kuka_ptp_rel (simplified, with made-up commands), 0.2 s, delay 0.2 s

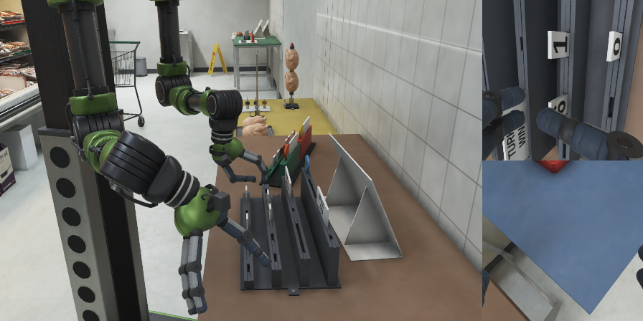R joints 47 1 104 49 -88 63, 493 -502 213, 51 -27 -81, -46 -89 0, 126, tips 0 -75 146, 12 74 147, -12 74 147. L joints -43 -9 109 5 -104 55, 382 17 134, 54 12 -83, -82 -17 -55, 12, tips 0 -12 133, 12 -41 147, -12 -41 147. Torso joints 838. Base. Camera 666 -1011 622, -27 89 -37, 96 28 -2

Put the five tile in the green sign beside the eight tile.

L: PTP_REL {A1 -3.73, A2 5.75, A3 -8.94, A4 -0.04, A5 3.64, A6 4.63}
L: GRIP(12.0)
